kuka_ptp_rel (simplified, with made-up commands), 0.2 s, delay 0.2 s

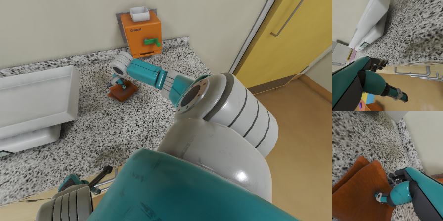R joints 34 45 -20 73 36 -63 22, 413 -327 23, -5 2 -100, 95 -31 -5, 25, tips 10 12 82, 14 46 83, 3 46 83, -8 46 80, -18 55 72. L joints 10 11 -49 132 -16 -104 44, 255 19 41, 0 0 -100, -100 0 0, 63, tips 10 8 81, 14 -69 82, 3 -70 83, -8 -70 80, -19 -69 68. Torso joints 439. Camera 61 -65 417, 24 -49 -84, -90 -44 0

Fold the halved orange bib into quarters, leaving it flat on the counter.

R: PTP_REL {A1 -0.77, A2 0.42, A3 0.26, A4 0.95, A5 0.10, A6 -0.11, A7 0.41}
R: GRIP(9.4)
R: SET_thumb({thumb_x 0.0, thumb_y 2.6, thumb_z 0.1})
R: SET_index({index_x 0.0, index_y -3.5, index_z 0.1})
R: SET_middle({middle_x 0.0, middle_y -2.9, middle_z 0.1})
R: SET_ring({ring_x 0.0, ring_y -2.9, ring_z 0.1})
